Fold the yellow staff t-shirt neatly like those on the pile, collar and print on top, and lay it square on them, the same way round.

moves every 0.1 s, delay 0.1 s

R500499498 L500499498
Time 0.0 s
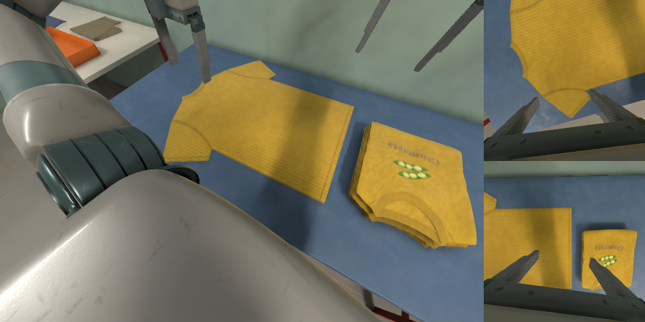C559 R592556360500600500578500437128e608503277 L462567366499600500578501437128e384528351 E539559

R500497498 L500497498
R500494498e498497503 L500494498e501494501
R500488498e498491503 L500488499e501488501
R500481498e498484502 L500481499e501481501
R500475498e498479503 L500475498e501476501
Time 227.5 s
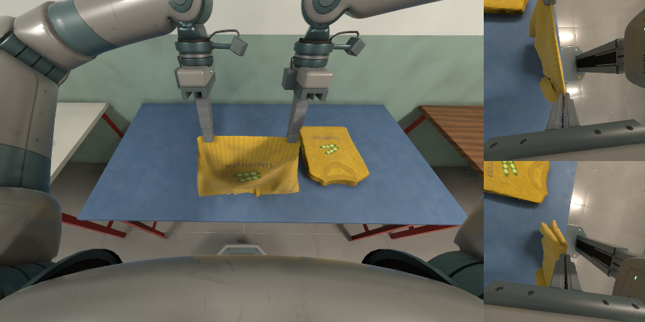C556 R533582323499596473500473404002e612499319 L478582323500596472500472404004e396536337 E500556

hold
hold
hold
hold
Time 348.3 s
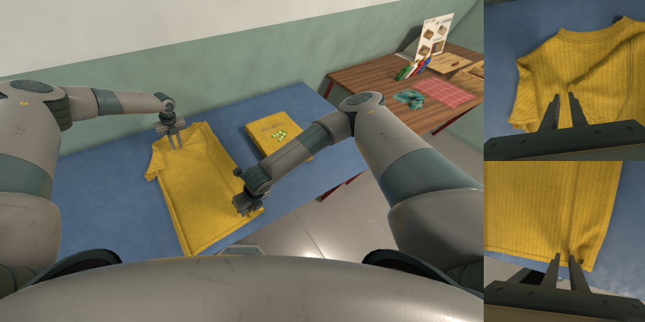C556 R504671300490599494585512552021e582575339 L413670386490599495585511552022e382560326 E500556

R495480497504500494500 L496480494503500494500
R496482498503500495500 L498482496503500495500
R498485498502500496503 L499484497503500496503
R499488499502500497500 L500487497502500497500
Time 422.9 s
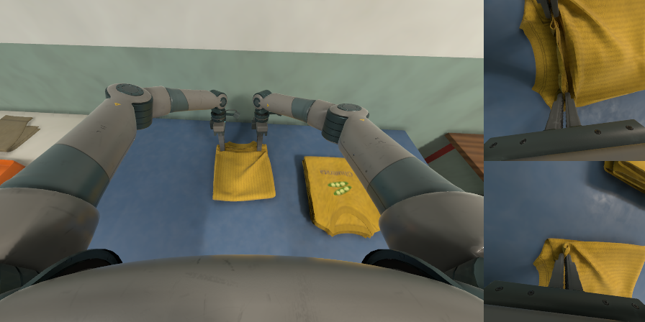C556 R523673385501597476501476403005e574583338 L474673385501597476501476403007e425571340 E500556

hold
hold
L500499498
hold
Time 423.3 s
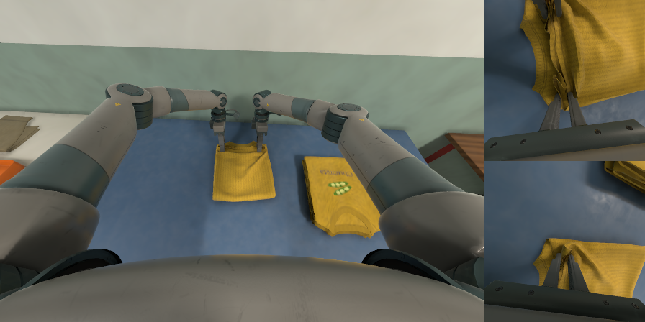C556 R523673385501597476501476403018e574583338 L474673385501597476501476403019e425571340 E500556

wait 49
R501498500 L500498501
R501497502500500500503 L500498503
R500496505 L500497505500500501500
R500495507500501501500 L499496507500500501503
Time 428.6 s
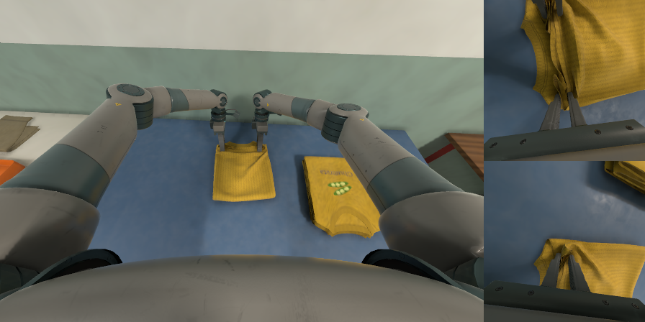C556 R523673386501597476501476403021e574583338 L474673385501597476501476403019e425571340 E500556

R500493510 L499494510
R502492512501500500505 L498492513501500500504
R501490512502500500500 L498490512
R502488511502500500505 L497488511502500500505
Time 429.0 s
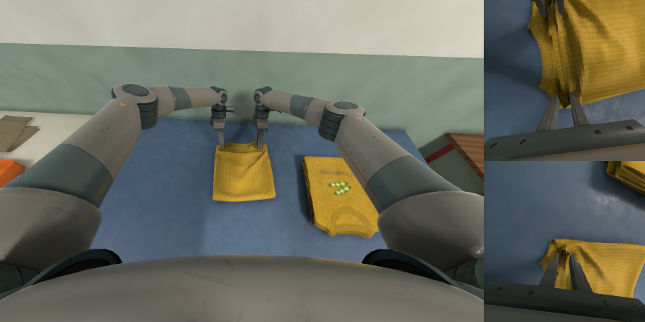C556 R523671389500597476501476403026e571582338 L474671389500597476501476403026e428571341 E500556

R503485507502500500500 L495486507
R504483504502500500505 L495484503502500500505
R505483500 L494483501
R505483499501500500503 L495482499501500500503
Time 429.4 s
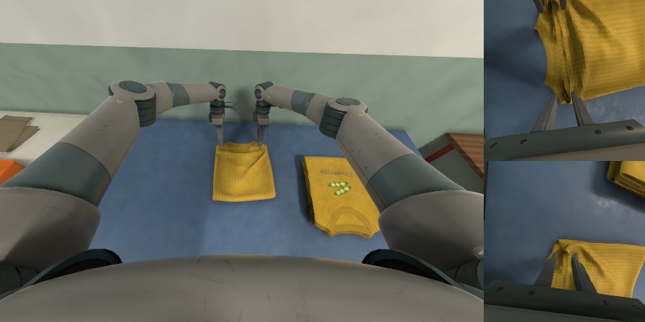C556 R524667392500598478501478402036e571579339 L472667392500598478501478402036e428569341 E500556

R505484498 L495483498e496490501
R506485498 L496484498e498489501
R505487498 L496487498
R504490498 L497490497
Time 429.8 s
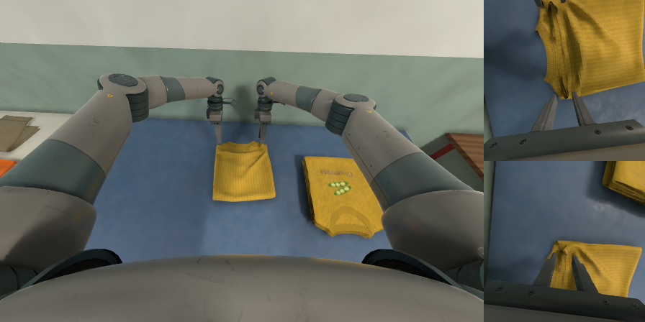C556 R526662392500598479501479402039e575576339 L471662392500598479501479402039e424565341 E500556

R502493498
hold
hold
R501499498501500500500 L500499499501500500500
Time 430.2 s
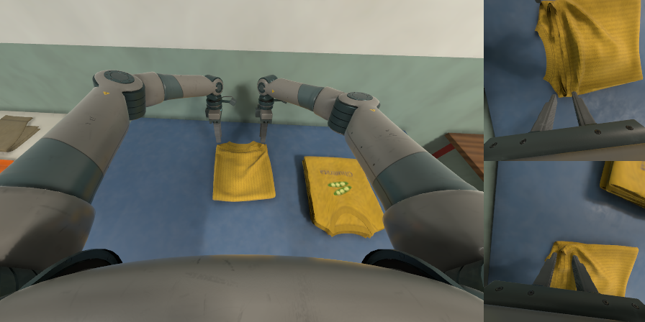C556 R526660392500598479501479402039e577575339 L470661392500598478501478402039e423563341 E500556

hold
hold
R500499499
R500500499500500500504 L500500498500500500504
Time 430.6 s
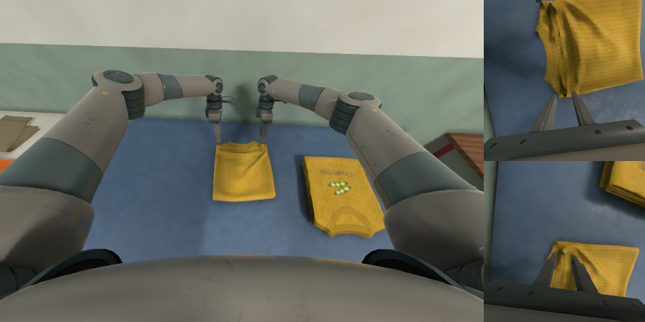C556 R527660392500598479501479402039e577575339 L470661392500598479501479402039e423562341 E500556

R500501499 L500501497
R500504499501500500506 L500503496501500500507
R500506500 L500506495502500500500
R501509500502500500508 L499509495503500500508
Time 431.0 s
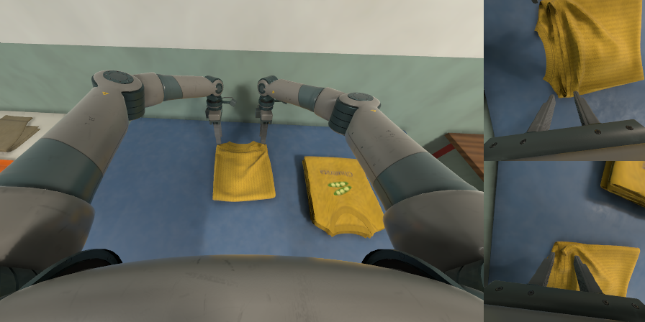C556 R527661392500598480501480402048e577575339 L470661391500598480501480402047e423563341 E500556

R501512500503500500500 L500512494503500500500
R501516500503500500506 L499514495503500500505
R500518500503500500500 L500517496503500500500
R500519499503500500500 L500518497
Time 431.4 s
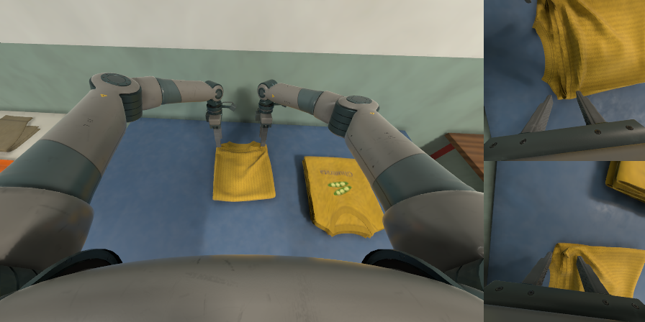C556 R527666393500598482501482402062e578577339 L470666390500598483501483402060e420564341 E500556

R500519499 L500519498
R500518499 L500519498
R500516499 L500516499
R500513499 L500514499
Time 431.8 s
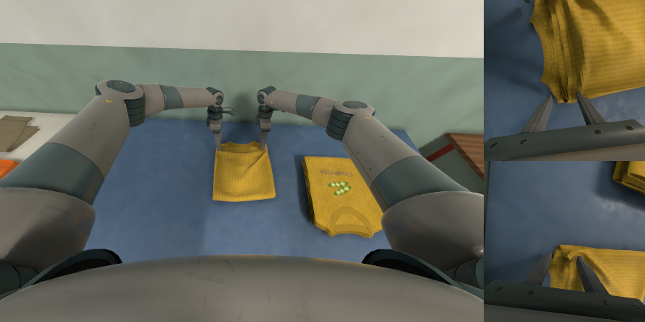C556 R527672393500599484501484401062e577581338 L470672390500599484501484401060e421568340 E500556

R500510498 L500510499
R500506498 L500507499
hold
R500501499
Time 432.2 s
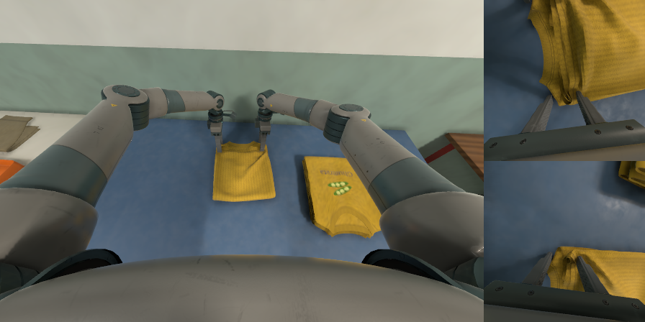C556 R527676393500599484501484401062e575583337 L470676390500599484501484401060e422571340 E500556

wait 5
L500499498
hold
L499499498
hold
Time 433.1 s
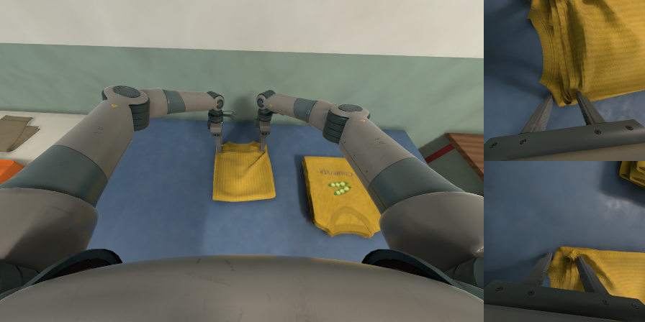C556 R527676393500599484501484401062e575583337 L470676390500599484501484401060e422571340 E500556

hold
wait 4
R500500498 L500500498
R500501498 L500502498
R500503498 L500503498
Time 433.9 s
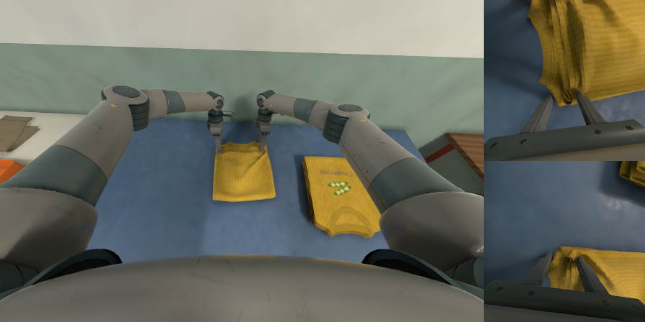C556 R527676393500599484501484401062e575583337 L470676390500599484501484401060e422571340 E500556

R500504498500500500497 L500504498
R500504498500500500509 L500504498
L500504498
L500504498
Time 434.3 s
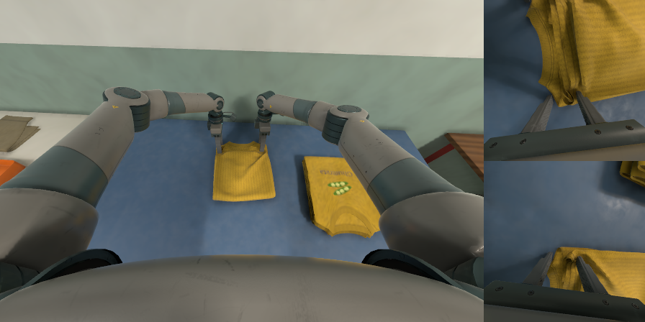C556 R527677393500599484501484401061e575584338 L470677390500599484501484401060e422572340 E500556

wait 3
L500503498
hold
L500502498
hold
hold
R500502498499500500492 L500502497499500500493
R500502496 L500502496
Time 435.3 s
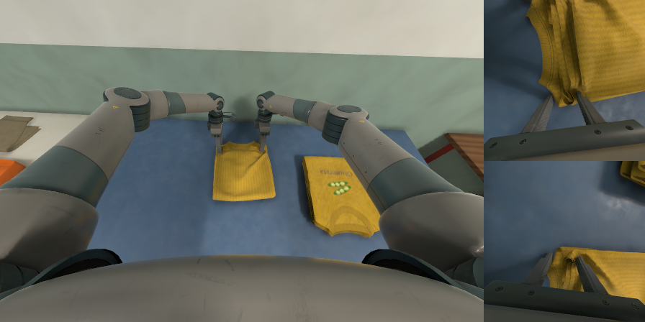C556 R527677393500599485501485401061e575584338 L470677390500599485501485401060e422572340 E500556

R500501495498500500494 L500502495499500499495
R500501494 L500502494498500499500
R501501494498499500494 L500502493498500500494
R501501493497499500500 L500502492497500500500
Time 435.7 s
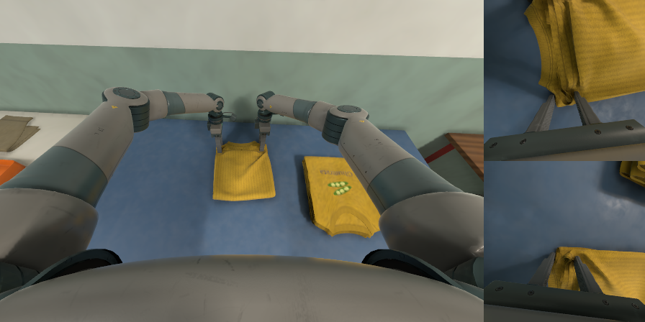C556 R527677392500599484501484401049e575584337 L470677389500599484501484401049e422572340 E500556

R501501493497500500495 L500501493497500500495
R500501493497500500500 L500502492496500500500
R500501494497500500495 L500502493496500500494
R501501493496500500500 L500502493496500500500
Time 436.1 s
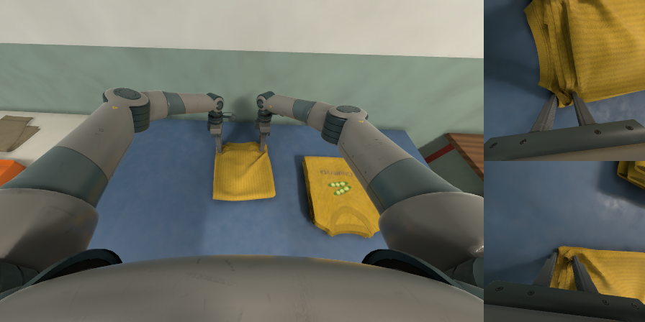C556 R527677391500598481501481402039e574584337 L470677388500598481501481402039e422573340 E500556

R501501494496500500494 L500501493496500500495
R501501494 L500501493496500500500
R501501494497500500494 L500501493497500500494
R500501494 L500501493
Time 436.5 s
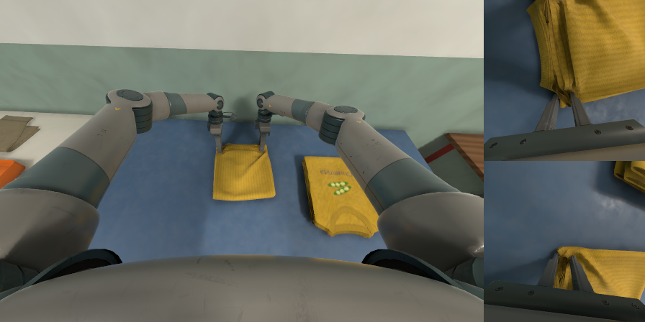C556 R527677390500597477501477403029e572585338 L470677387500597478501478403029e424574340 E500556

R500501494499500500494 L500501493499500500494
R500501494 L500501494499500500500
R501501494500500500493 L500502494499500500494
R501501494 L500502494
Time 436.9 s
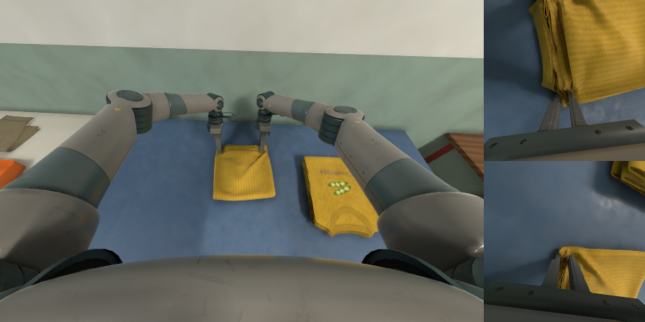C556 R527677388500597475501475403020e572585338 L470677385500597476501476403019e423574340 E500556

R501501495500500500493 L500502495500500500494
R501501495 L500502495
R501502495500500500494 L499502495500500500494
R502502496500500500494 L499502496500500500494
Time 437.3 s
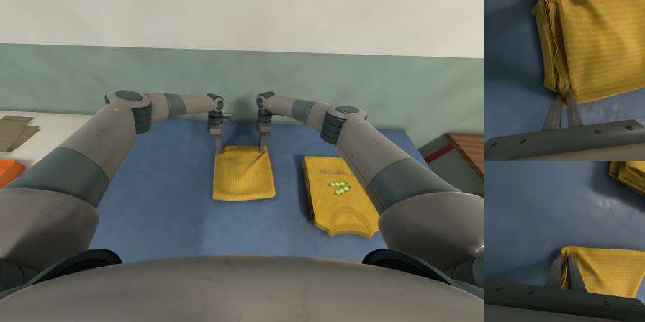C556 R527676387500597475502475403012e574584338 L470677384501597475501475403012e422574340 E500556

R502503497500500499495 L499502496500500500495
R501502498500500499495 L499503497500500501495
R501502498500500499495
hold
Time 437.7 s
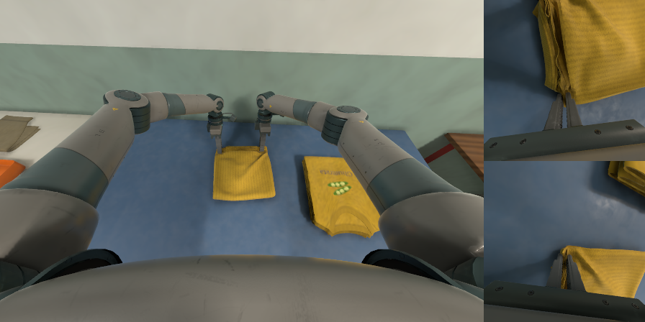C556 R527676387500597475502475403010e574584338 L470677384501597475501475403009e422574339 E500556

L499502498
hold
L499503498
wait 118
L499502498
R501500497 L499500497
R501497496501501500500 L499496496501500500500
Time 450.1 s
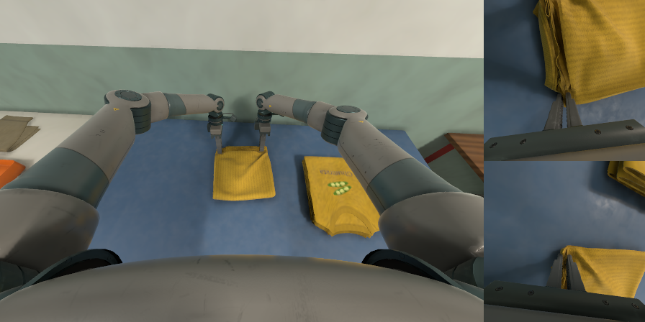C556 R527676387501597475501475403010e574584338 L470677384500597475501475403009e422574340 E500556

R502492494 L499491495502501500500
R502487493502500500500 L499486494
R501482491503500500500 L500480493503500500500
R501477489503500501500 L500475491503500500500
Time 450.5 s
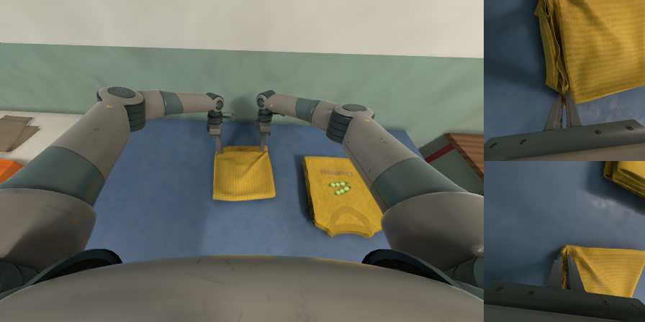C556 R527673385501597477501477403009e578583337 L470674382500597477501477403008e419572339 E500556

R501472486503500501500 L500471489504500500500
R501469485503500500500 L500468487504500500500e483476500
R501468483503500500500 L500468484503500500500e483475499
R500469482503500500500 L500468483503500500500e482475497
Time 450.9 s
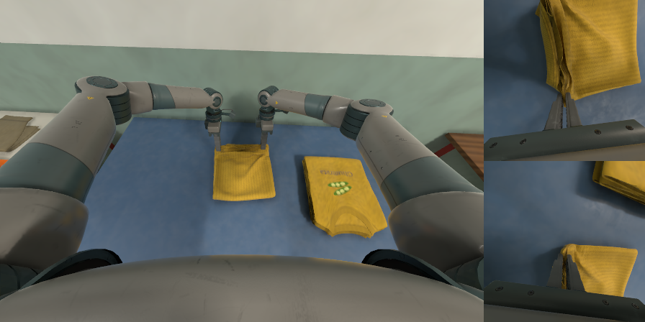C556 R527665381500598481501481402009e586578337 L470665379500598481501481402008e413565339 E500556

R501469481503501500500 L499469481503500500500e483477497
R500470481503501500500 L500469481503500500500e485478497
R500471480503500500500 L500470480503500500500
R500471479503500500500 L500470480503500500500
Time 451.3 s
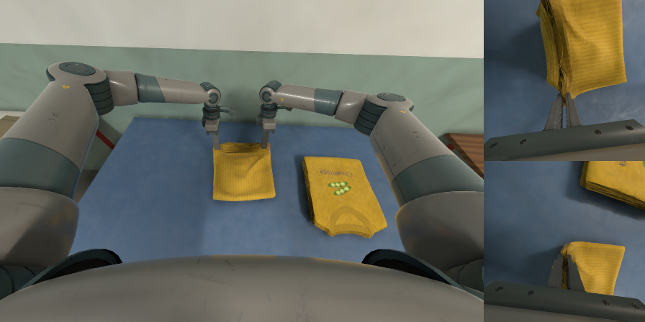C556 R527655376500599485500485401009e594573336 L470656373500599485501485401008e406556338 E500556

R500472479503500500500 L500471479503500500500
R501473478503500500500 L500472479503500500500
R501474479503500500500 L500474479503500500500
R501476479503500500500 L500475479503500500500
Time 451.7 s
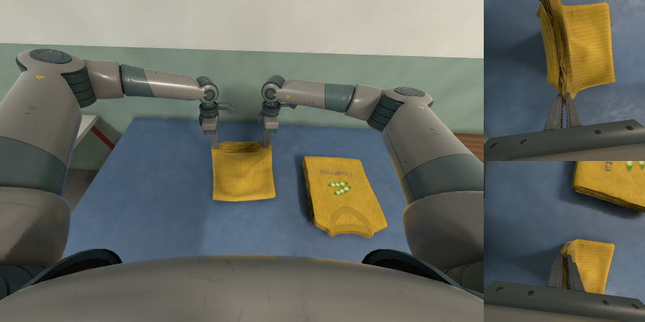C556 R527646369500599489501489401009e600569335 L470646367500599489501489401008e401549336 E500556

R500479481 L500479481503500500500
R500482484502500500500 L500482484e495485497
R500486487 L500486487502500500500e497489498
R500490490501500500500 L499489490
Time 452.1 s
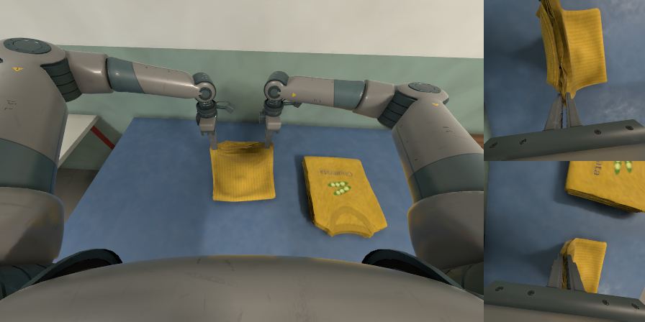C556 R527640364500600492501492400009e604565334 L470640362500600492500492400008e397544334 E500556

R500493493 L500493493
hold
R500498498
hold
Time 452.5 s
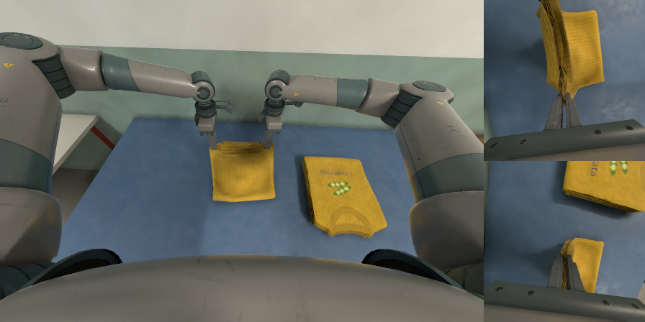C556 R527638362500600492501492400009e605564333 L470638360500600493500493400008e396542333 E500556

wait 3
R500497497501500500500 L500497497
R500494495 L500494495
R500490492 L500490493501499501500
R500486490501500500500 L500486491502499501500
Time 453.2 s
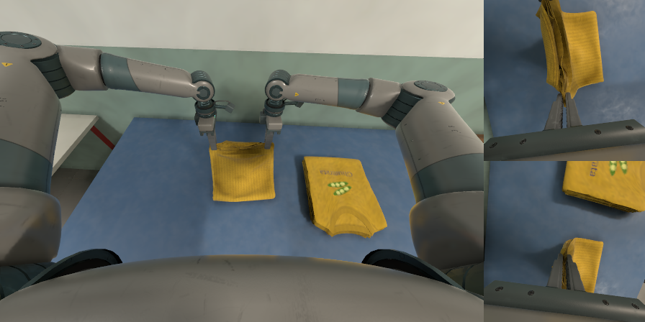C556 R527637361500600493501493400009e605564333 L470637359500600493500493400008e395541333 E500556

R500482487502500500500 L500481488
R500478485 L500478486502500500500
R500475484502500499500 L500474485502500500500
R500473484502500499500 L501472486502500500500
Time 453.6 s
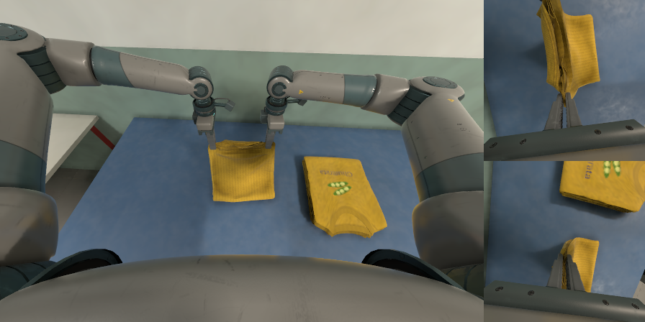C556 R527632358500600495501495400009e607561332 L470632356500600495501495400008e394538332 E500556

R500471485502500499500 L501470487502500500500e497480495
R500470486502500500500 L500469488502500501500
R500469488502500500500 L500468489502500501500
R501468489502500500500 L500468490
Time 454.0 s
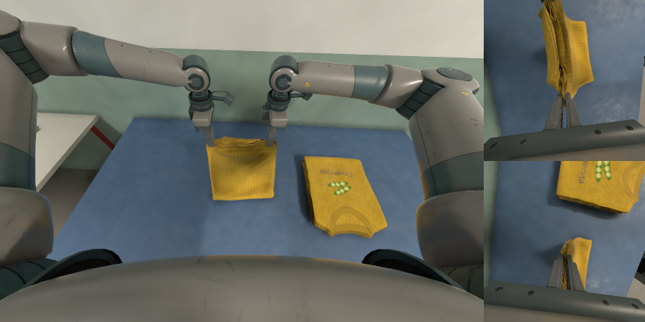C556 R527622353500600498501498400009e609556332 L471622352500600498501498400008e392531330 E500556

R501467490 L501467491501500500500
R500465491 L500466492501500500500
R500465492501500500500 L500465494
R500464493e499477500 L500465494501500500500e498479493
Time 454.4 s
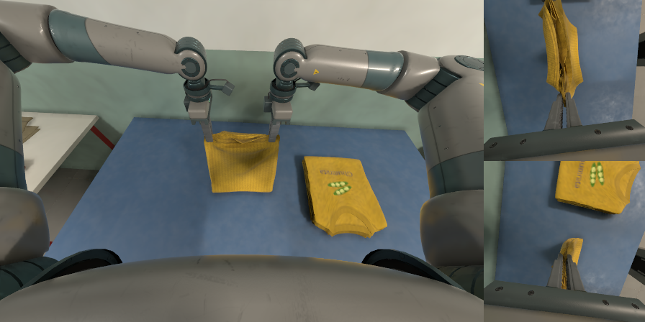C556 R527612350500600499501499400009e610550332 L471611350499600499501499400008e391525328 E500556

R500465495 L500465496
R500467498 L500466499501500500500
R500468504 L500467505
R500468512501500500500 L500469513
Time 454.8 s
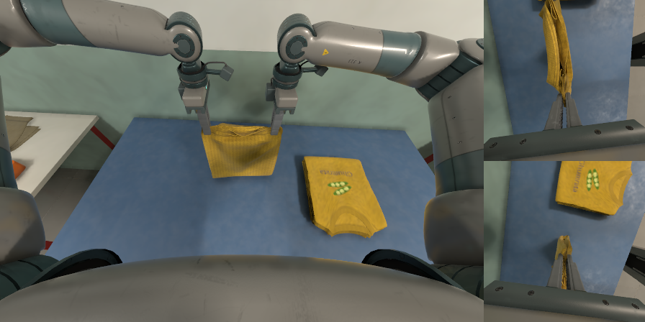C556 R527601350500600500501500400009e610543332 L471601349500600500501500400008e390518326 E500556

R499470520 L500470521
R500473526 L500474526
R500479528 L500480528501500500500
R500485529 L500487529502500500500e510497504
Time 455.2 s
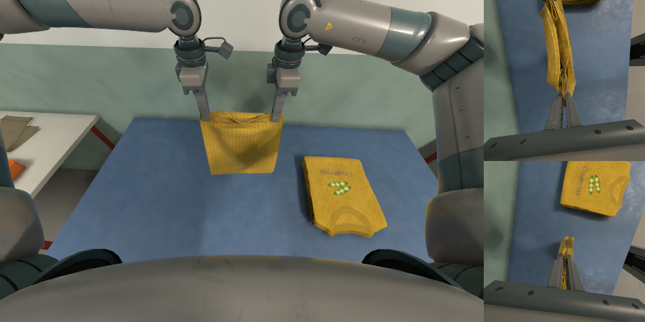C556 R527592356500600500501500400009e608538332 L471592356500600500501500400008e391515325 E500556

R500491528502500499500 L500492529e510500505
R500495529503500499500 L499495529503500500500e511500505
R500496529 L499496529
R500497530503500500500 L499497530503499500500
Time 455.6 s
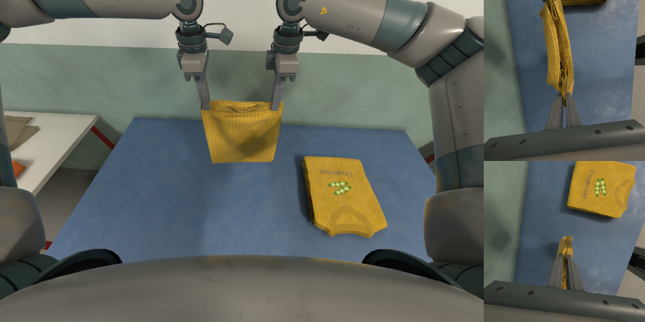C556 R527589366501600501501501400009e605536333 L471589365500600501501501400008e394514326 E500556

R500497530503500500500 L499497530503499500500
R500498531503500500500 L500497531503500501500
R500498532503500500500 L500498532503500501500
R500498533503500500500 L500498533503500500500
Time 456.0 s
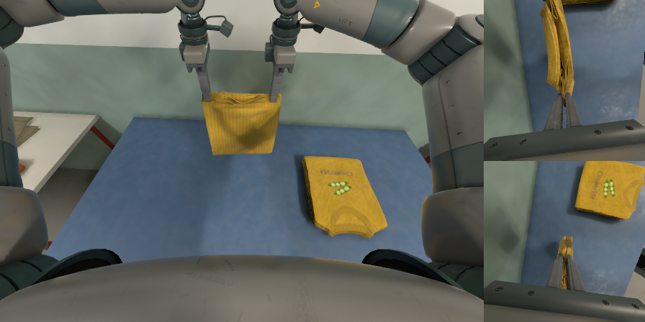C556 R527588376500600503501503400009e602536335 L470588376499600503501503400008e397515328 E500556

R500498532503500500500 L500498532503500500500e515504508
R500498531503500500500 L499498531503500500500
R500498527 L499498527
R500498524502500500500 L500499523502500500500
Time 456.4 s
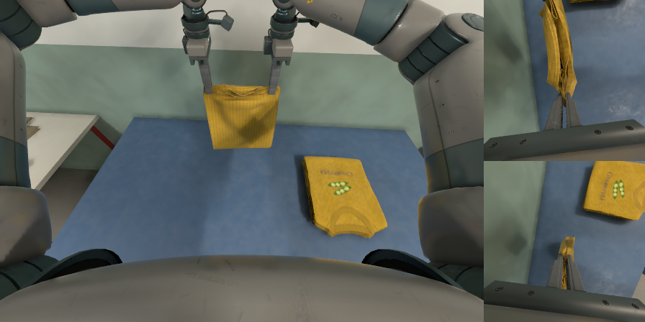C556 R527588387500600506501506400009e597536336 L470588386499600505501505400008e402516330 E500556

R500498519502500500500 L500499518502500500500
R500499514 L500499514
L500498508
hold
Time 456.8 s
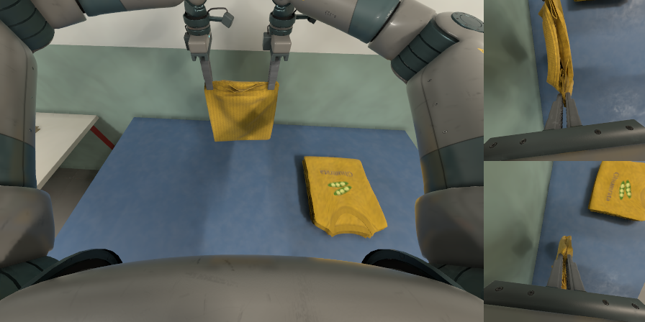C556 R527588393500600507501507400009e594536337 L470588392499600507501507400008e405518332 E500556

R500498500501500500500 L500498500
hold
hold
hold
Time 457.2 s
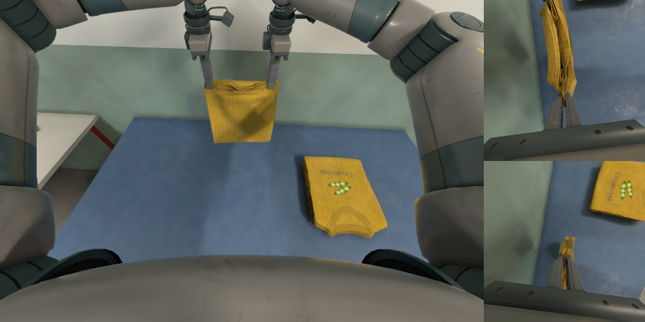C556 R527588394500600507501507400009e593536338 L470588393499600507501507400008e405518332 E500556

hold
hold
hold
hold
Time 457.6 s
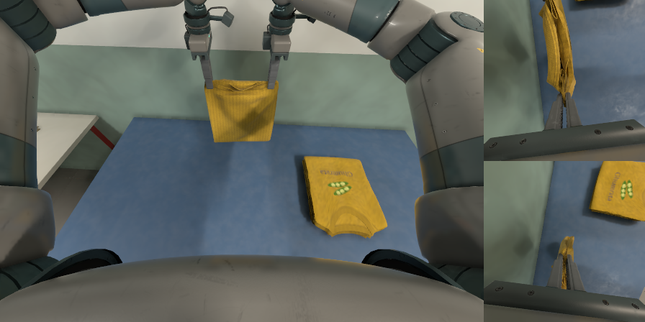C556 R527588394500600507501507400009e593536338 L470588393499600507501507400008e405518332 E500556

hold
hold
B499497500
B497489499
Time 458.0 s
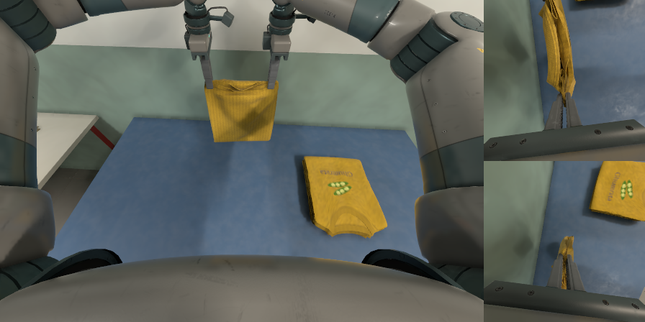C556 R527588394500600507501507400009e593536338 L470588393499600507501507400008e405518332 E500556

B495479498
B493470498
B491462497
B489454496
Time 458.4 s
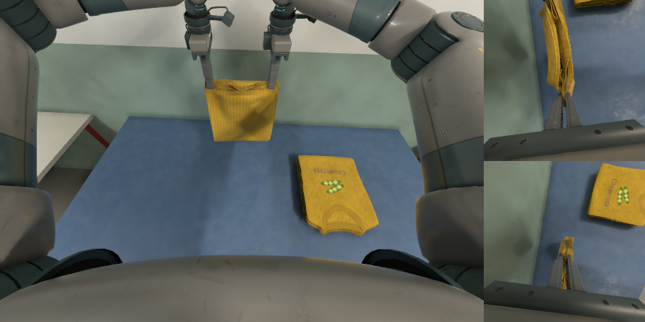C556 R527588394501600507501507400009e593535338 L471588393500600507501507400008e405518333 E500556

B487447496
B486442496
B485438495
B484435495
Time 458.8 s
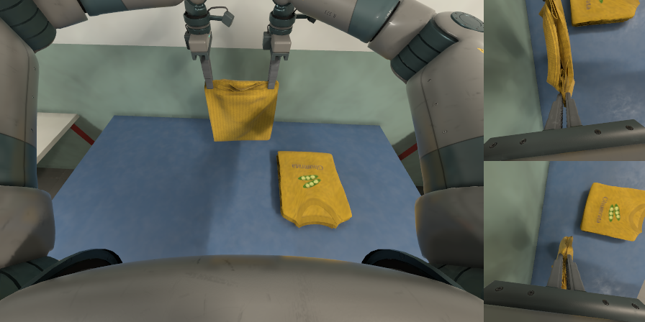C556 R527588394500600507501507400009e590536338 L470588393500600507501507400008e402518333 E500556

B483433495
B483433494
B484434494
B485436495
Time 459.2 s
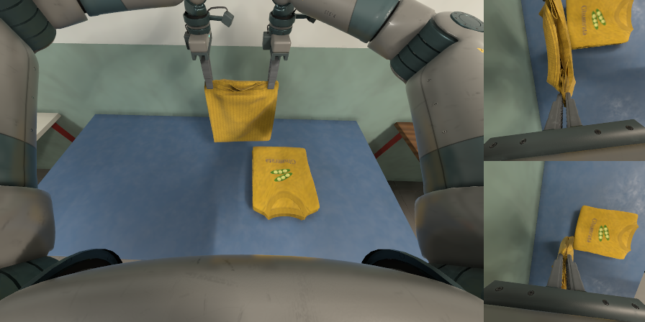C556 R527588394500600507501507400009e589536339 L470588393499600507501507400008e401518333 E500556

B485439495
B486444495
B488450496
B490457497
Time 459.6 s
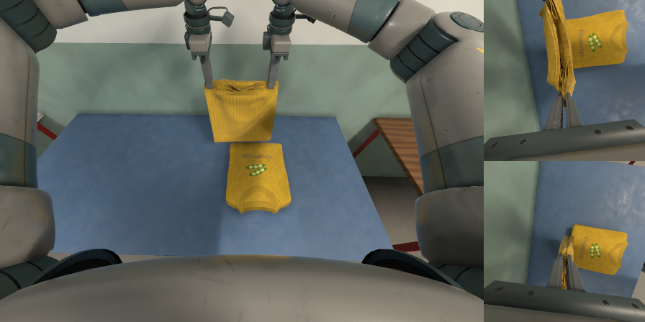C556 R526588394500600507501507400009e590536338 L470588393499600507501507400008e402518333 E500556

B491464497
B493473497
B496482498
B498491500
